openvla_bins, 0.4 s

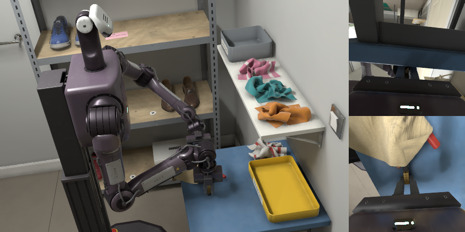R 139 304 1635, 10 82 57, 99 -6 -9, 13. L 122 170 1805, 9 56 -83, 99 -12 3, 10. Base. Camera 1207, -9 -82 -57

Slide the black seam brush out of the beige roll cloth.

128 132 121 128 128 128 26 128 128 128 128 128 128 18 128 128 128
